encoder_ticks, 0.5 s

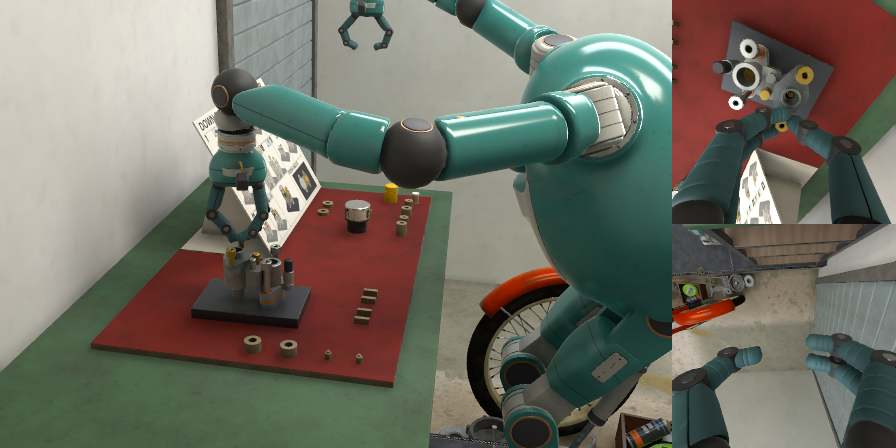R joints 111 85 -60 57 90 -112 -2, 540 -526 297, 1 0 -100, 100 1 1, 42, tips 0 -30 129, 12 29 130, -12 29 130. L joints 93 66 -51 71 -96 99 45, 611 347 133, 1 -1 -100, 94 35 0, 1, tips 0 11 144, 12 -1 142, -12 -12 146. Torso joints 394. Base. Camera 261 1387 610, 17 -91 -39, -98 -19 2
3314,3016,1362,2694,3074,769,2031,42,0,-30,129,12,29,130,-12,29,130,3105,2800,1467,2854,954,3177,2562,1,0,11,144,12,-1,142,-12,-12,146,394,0,0,2048

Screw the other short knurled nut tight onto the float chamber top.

3314,3016,1362,2695,3074,769,2032,42,0,-30,129,12,29,130,-12,29,130,3119,2799,1445,2839,963,3168,1804,0,0,9,143,12,-9,145,-12,-8,145,394,0,0,2048
